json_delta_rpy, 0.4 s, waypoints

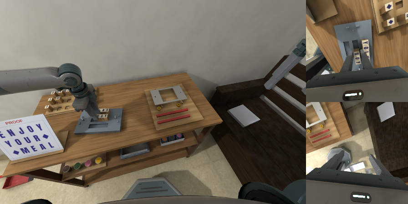R 388 -473 326, 0 0 -100, -30 -96 0, 102. L 501 276 67, 1 0 -100, 100 0 1, 29. Base. Camera 132 -6 585, 65 -4 -76, -6 -100 0

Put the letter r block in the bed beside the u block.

{"left": {"position": {"x": 134.3, "y": 76.4, "z": 29.0}, "rotation": {"roll": 0.0, "pitch": 0.4, "yaw": 7.5}, "grip": 0.28}}
